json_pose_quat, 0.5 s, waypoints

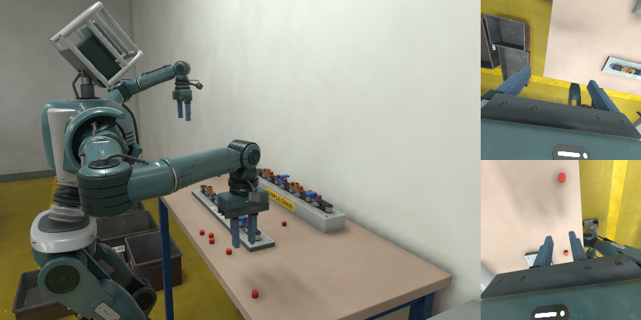R 322 -460 934, 1 0 -100, -100 -5 -1, 32. L 421 365 1130, 0 0 -100, 0 -100 0, 110. Base. Camera 2 -1126 1316, 41 88 -25, 91 -42 0
{"right": {"position": [0.322, -0.460, 0.934], "rotation": [0.003, -0.723, 0.690, -0.003], "gripper": 0.032}, "left": {"position": [0.421, 0.365, 1.130], "rotation": [0.001, 1.000, 0.001, 0.000], "gripper": 0.110}, "base": [0.000, 0.000, 0.000]}

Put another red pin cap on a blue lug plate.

{"right": {"position": [0.302, -0.554, 0.914], "rotation": [0.000, -0.728, 0.685, -0.003]}, "left": {"position": [0.422, 0.365, 1.130], "rotation": [0.000, 1.000, 0.001, 0.000]}}
